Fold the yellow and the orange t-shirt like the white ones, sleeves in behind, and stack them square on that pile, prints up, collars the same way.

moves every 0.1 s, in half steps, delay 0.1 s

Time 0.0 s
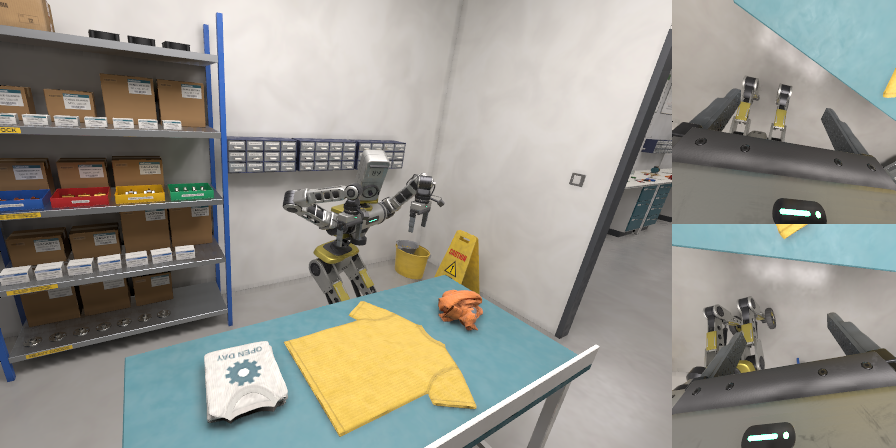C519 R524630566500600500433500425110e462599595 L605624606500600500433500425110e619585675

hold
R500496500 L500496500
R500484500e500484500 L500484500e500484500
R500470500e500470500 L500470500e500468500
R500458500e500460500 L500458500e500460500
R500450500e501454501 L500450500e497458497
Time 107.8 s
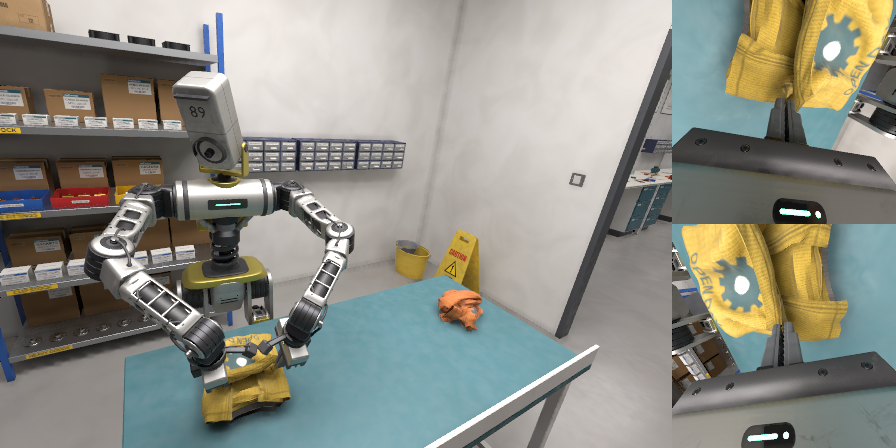C519 R441661407497591542541539418004e382586415 L475661423471591529459461582002e510589474

R506518489 L506516489
R502506496
hold
hold
hold
hold
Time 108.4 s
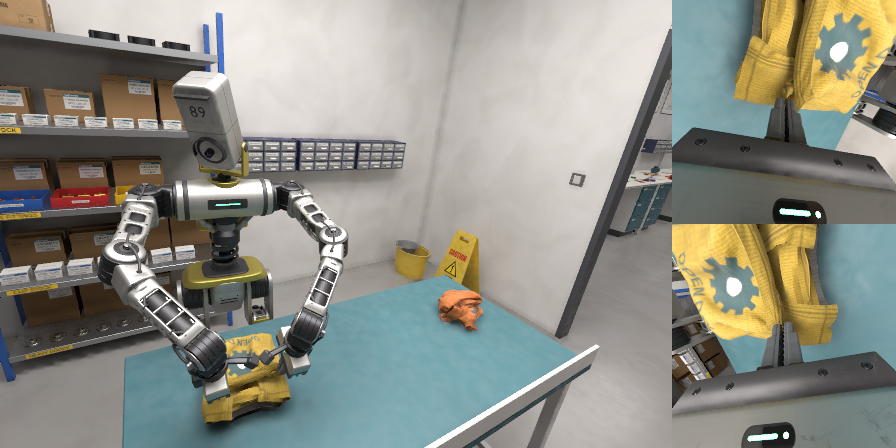C519 R442664405496590542540540418004e387589417 L476664421471591530459459582002e505592472

R499502496 L504504496500502500500
R499508490499502499500 L506508492499502499500
R499510490 L506510492
R499510490497502500500 L507510490496502498500
R499510490496502498500 L509510492
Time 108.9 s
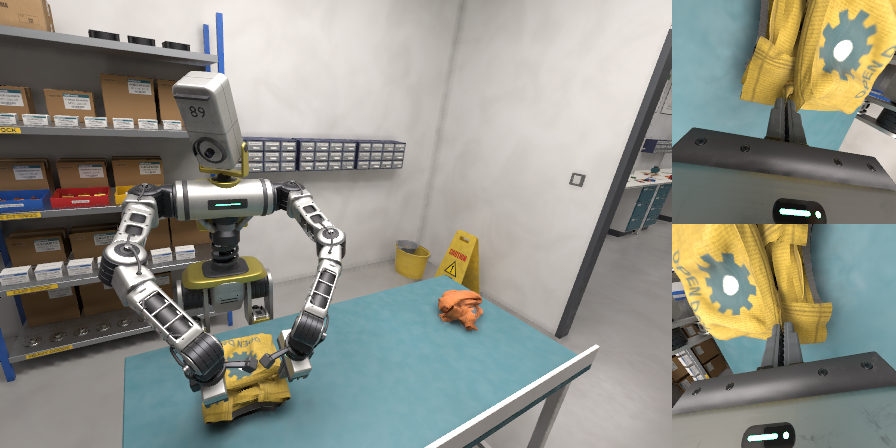C519 R442666403497591541540539417004e387591417 L478666419472591529460461583002e503593471

R497510489 L509510492
R497510489496500498500 L504512493497502497500
R500512492 L503512492494502497500
R499514493496500498500 L504512493496500498500
R500514494496500498500 L504512496496500498500
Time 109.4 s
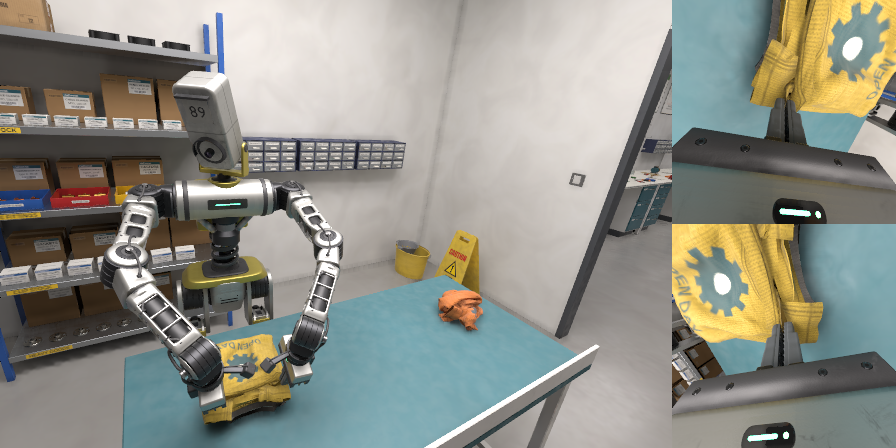C519 R442669400499592539540536416004e387592417 L479669417473593527461464585002e502594470

R500508494 L503510497
R500504497
hold
hold
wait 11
R500500497499500501510 L501500499500500500510
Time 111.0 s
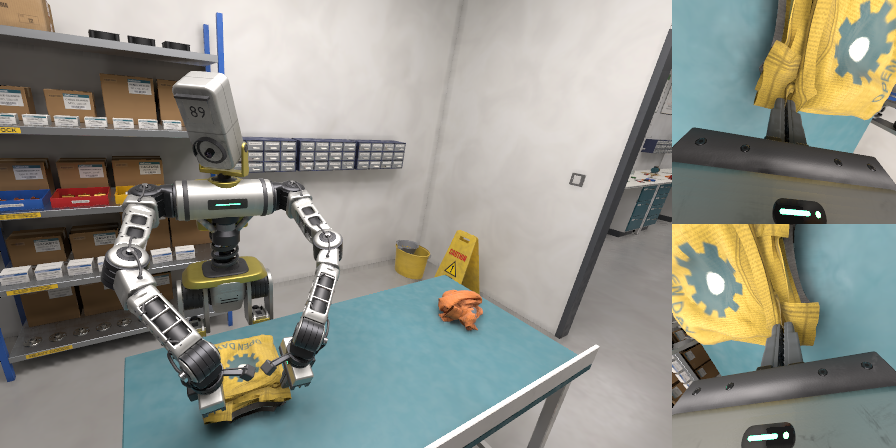C519 R442670400499593538540535415004e387593417 L479670416474593525460466585002e501595470

R500500497499500501506 L501500499500500500507
R501500499
R501498499499500499500 L500498497
R503498494496500498500 L502498493497500497500
R506498489493500496500 L503498489493500496500
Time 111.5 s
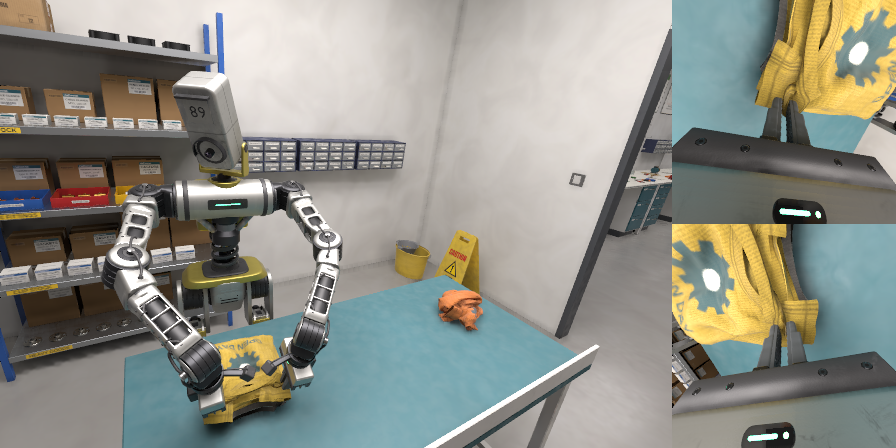C519 R442670399499593537540534415010e388592417 L480670416474593525460466585008e501595470

R507498487493498496500 L506498489492500497500
R507496487492500497500 L509496489492500497500
R506496489492500497500e496486496 L507496487492500497500
R505498487490500496500e494486494 L506498486492500497500e506488500
R505500487493500496500 L506498486490500496500
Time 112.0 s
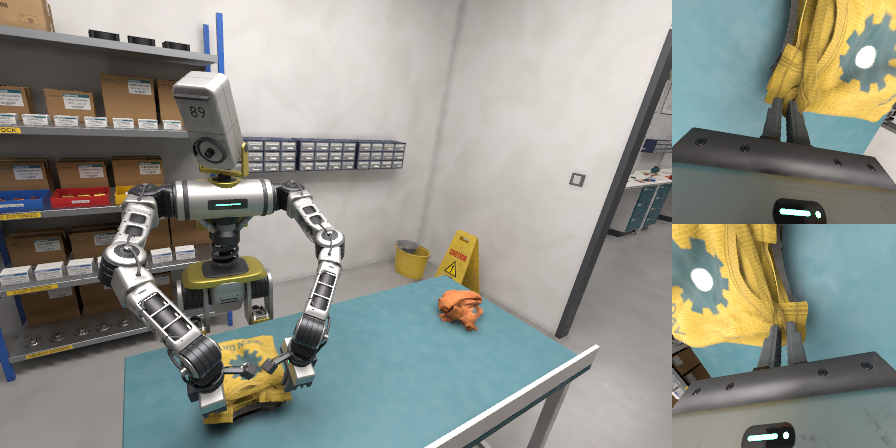C519 R444669396502595530541527413010e387590417 L481669413477595519459473587008e503594471

R505498487493500496500 L506498489492500494500
R506498486492500497500 L506498489493500496500
R506498486492500497500 L507498487492500497500
R506498489490500496500 L507498487492500497500
R506496489490500496505 L507496487490500496506
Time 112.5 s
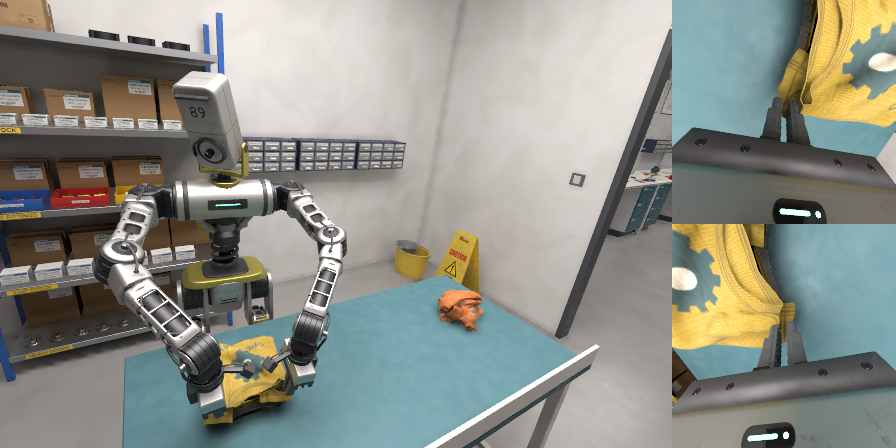C519 R445669392506597522542517411010e385588416 L483669409481598510458482589008e505591471

R506486486489500494500 L507486485487500495500
R506474480485500493509 L509474483486500494506
R506468480485500493500 L512468483483500491500
R505466485485500493506 L509466486485500493506
R496454496487500495500e472458491 L506454503489498494500
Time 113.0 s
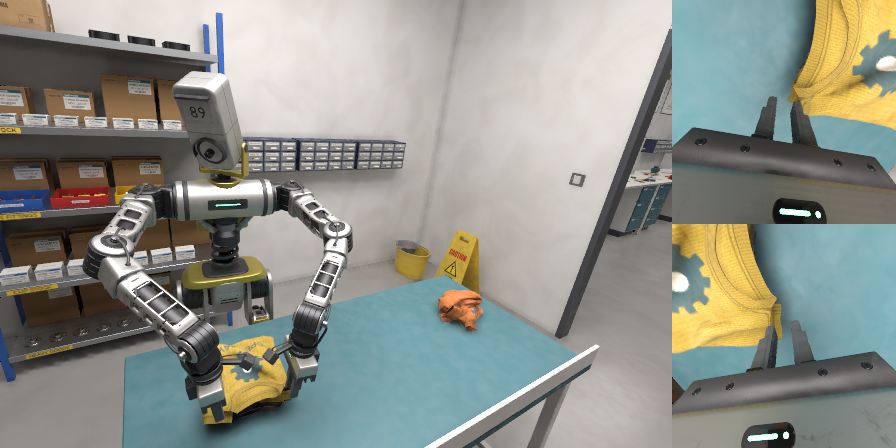C519 R447663388512599509542503409026e380583414 L485663405487599497458497591026e510586474

R489440508494498497506e465448492 L500440517493498498506
R483432514496498498500 L497432525496498498500
R481434518496498498508 L497434528497498497508e532454525
R478442526 L494442537e528458526
R474450536 L491452545e528466529
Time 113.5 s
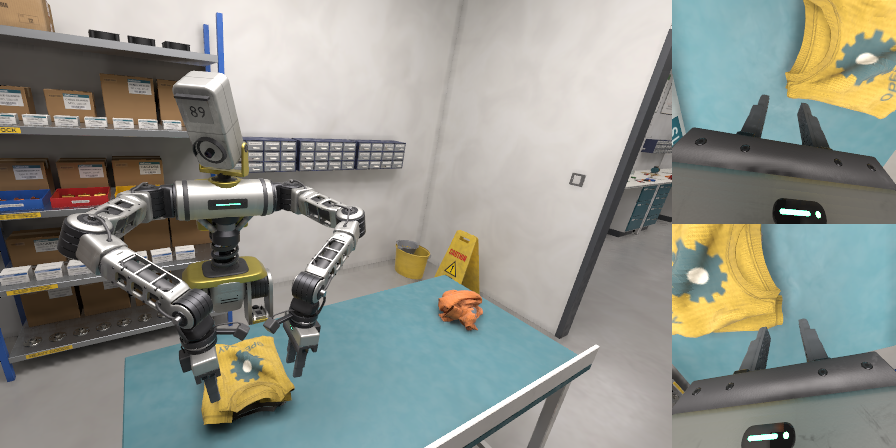C519 R444648390514599503544496410040e371571412 L485648410490599491456503590040e518576479

R471456542 L488456548e528468535
R471456542 L486454549e523472530
R469454540 L486454549e522472532
R469454540 L488454548e521468533
R471458542 L486458549
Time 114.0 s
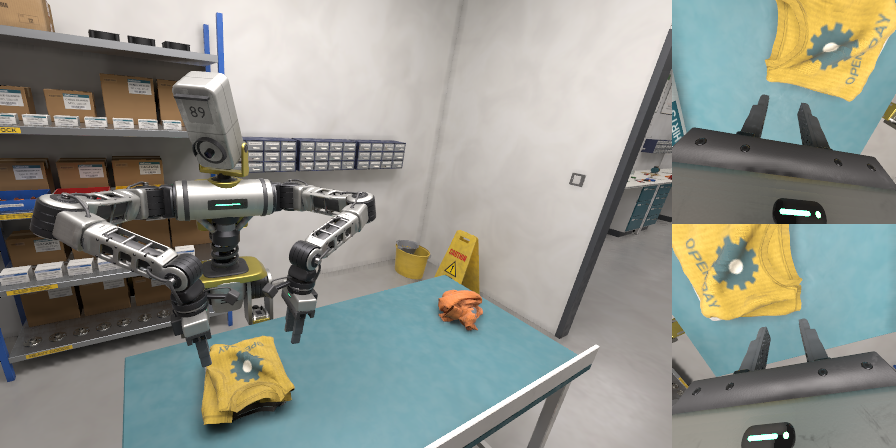C519 R436635400515599503544496410040e359562414 L482635422490599491456504590040e525567488

R472456540 L485456548
R471456542 L488456548
R474458539 L491458545
R484474524 L494474528
L496492510
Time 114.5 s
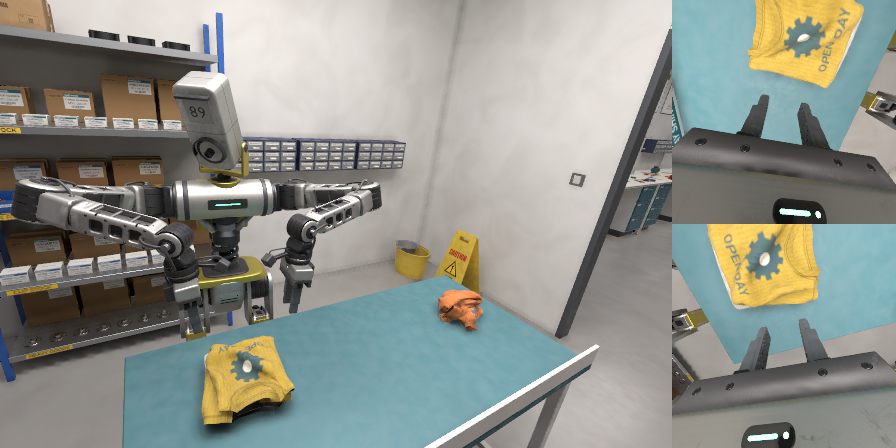C519 R427622412515599503544496410040e348555417 L479622437490599491456504590040e530560497

hold
hold
R505522511504500493505 L490524498497500508505
R512546521510500485510 L477548497493500518510
R515556522510500482500e487534495 L472556497492500521500
